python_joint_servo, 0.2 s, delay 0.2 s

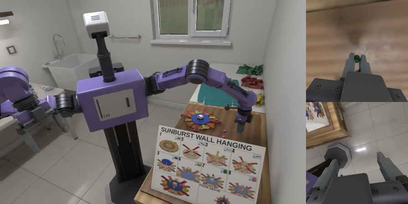R joints 149 69 72 117 -17 -118 51, 396 -245 405, 24 20 -95, 64 -77 0, 94. L joints 123 19 -57 92 67 -60 -44, 337 639 77, 0 1 -100, 47 -88 0, 15. Torso joints 712. Base. Camera 943 -29 791, -82 23 -52, 32 94 -9
right.servo_j([2.606, 1.210, 1.251, 2.042, -0.304, -2.064, 0.891])
right.gripper.move(0.094)
left.servo_j([2.149, 0.337, -0.999, 1.605, 1.172, -1.044, -0.762])
left.gripper.move(0.015)
torso.move(0.712)
base.move(0.000, 0.000, 0.000)

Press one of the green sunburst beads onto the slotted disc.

right.servo_j([2.606, 1.210, 1.251, 2.041, -0.303, -2.063, 0.891])
left.servo_j([2.288, 0.314, -1.166, 2.027, 1.291, -0.907, -0.769])
left.gripper.move(0.000)
